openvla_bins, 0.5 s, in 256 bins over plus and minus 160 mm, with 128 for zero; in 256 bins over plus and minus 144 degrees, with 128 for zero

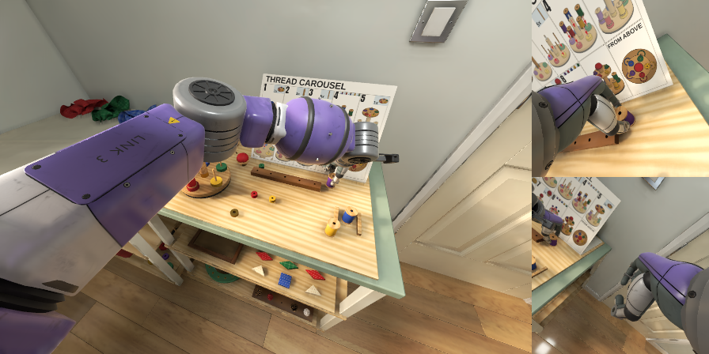R 466 13 284, 0 73 68, 17 -67 72, 12, tips 17 28 106, 18 66 108, 6 43 74, -10 40 66. L 213 3 569, 0 73 69, -7 69 -72, 13, tips 15 -28 124, 15 -67 125, 6 -44 72, -10 -40 63. Base. Head 20 43. Camera 435, 0 -73 -68

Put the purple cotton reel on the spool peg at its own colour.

128 128 128 128 128 128 33 128 128 128 128 128 128 128 128 128 128 128 128 114 106 87 128 128 128 0 127 126 128 128 129 128 128 128 125 128 128 125 128 128 128 128 128
